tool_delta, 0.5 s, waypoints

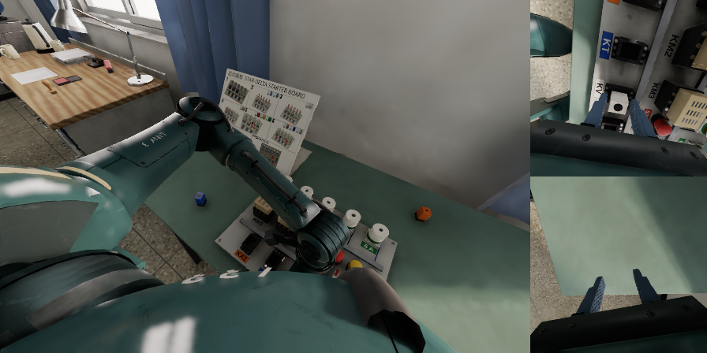R 521 378 -23, -1 100 0, 42 0 91, 50. L 90 491 140, 0 100 0, 60 0 80, 40. Base. Head 25 47. Camera 549, 0 73 68, 100 0 0

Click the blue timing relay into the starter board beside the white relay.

R500500500 L514500472500499498500 B500500500
